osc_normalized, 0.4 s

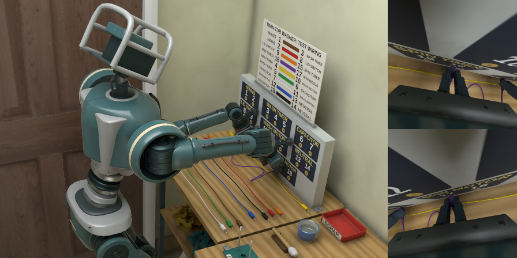R 644 -65 46, 51 9 -85, -10 -98 -17, 11. L 660 98 46, 49 -19 -85, -10 -98 16, 11. Base. Camera -505 -1315 1149, 45 74 -49, 87 -49 5

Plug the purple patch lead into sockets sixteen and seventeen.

[-0.085, 0.009, -0.001, 0.000, 0.000, 0.000, 1.00, 0.000, 0.000, 0.000, 0.000, 0.000, 0.000, 1.00, 0.002, 0.000, 0.001]
